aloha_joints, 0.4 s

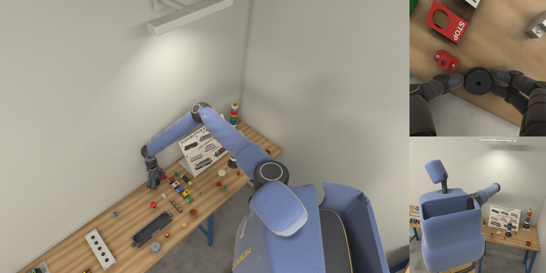R joints 82 52 -121 79 -52 1 37, 763 -535 808, 1 0 -100, 14 99 0, 49, tips 0 -36 162, 15 35 163, -15 36 164. Torso joints 894. Base. Camera 220 346 2386, 14 -65 -75, -98 -19 -1
[1.431, 0.900, -2.107, 1.377, -0.912, 0.021, 0.653, 0.32, 0.000, -0.036, 0.162, 0.015, 0.035, 0.163, -0.015, 0.036, 0.164, 0.894, 0.000, 0.000, 0.000]

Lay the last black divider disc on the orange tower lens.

[1.444, 0.910, -2.101, 1.397, -0.924, 0.018, 0.660, 0.30, 0.000, -0.034, 0.162, 0.015, 0.034, 0.162, -0.015, 0.034, 0.163, 0.894, 0.000, 0.000, 0.000]
